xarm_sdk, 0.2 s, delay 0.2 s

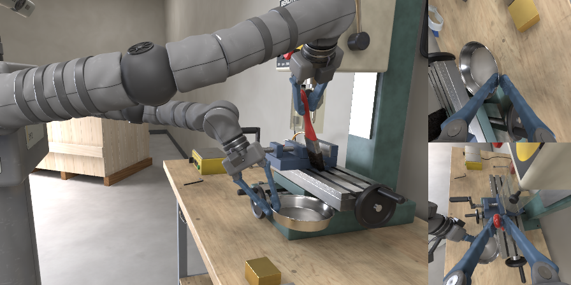R 754 -248 348, 28 62 -73, 95 -5 32, 13. L 669 -267 102, 44 -33 -84, -67 50 -55, 4. Camera 320 -916 418, 28 94 -21, 96 -29 1
right.set_servo_cartesian([754.2, -247.5, 348.2, 156.8, -37.0, 101.4])
right.set_gripper_position(87)
left.set_servo_cartesian([668.9, -266.9, 101.5, -146.9, 0.0, -126.8])
left.set_gripper_position(29)

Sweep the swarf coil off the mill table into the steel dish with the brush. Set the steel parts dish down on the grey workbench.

right.set_servo_cartesian([754.8, -240.5, 345.1, 157.1, -37.0, 100.9])
right.set_gripper_position(0)
left.set_servo_cartesian([668.7, -267.2, 102.4, -146.5, 0.0, -126.9])
left.set_gripper_position(0)
